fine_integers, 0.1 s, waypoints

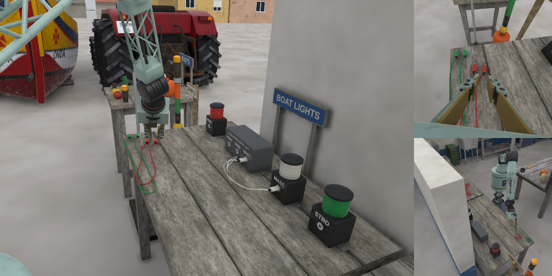R 915 -476 62, 56 -11 -82, -29 -96 -7, 26. Camera -251 -225 599, 83 -36 -42, -39 -92 3
91517,-47641,6194,29379,-4659,9367,2578

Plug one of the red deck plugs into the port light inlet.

91548,-47760,6322,29371,-4727,9455,2578
